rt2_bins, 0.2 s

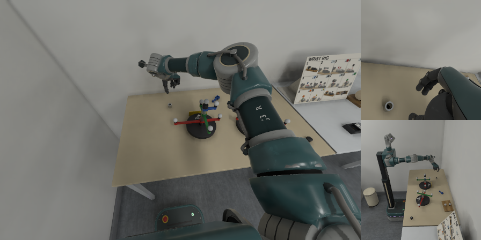R 719 -35 170, 0 -1 -100, 81 -59 1, 42, tips 15 18 124, 24 75 125, 7 75 125, -10 40 66, -21 39 60. Base. Head -8 52. Camera 130 -12 628, 61 -8 -79, -14 -99 0

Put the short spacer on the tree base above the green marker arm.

0 132 133 94 128 128 137 142 128 128 128 128 128 128 128 128 128 128 128 128 128 128 128 128 128 128 128 128
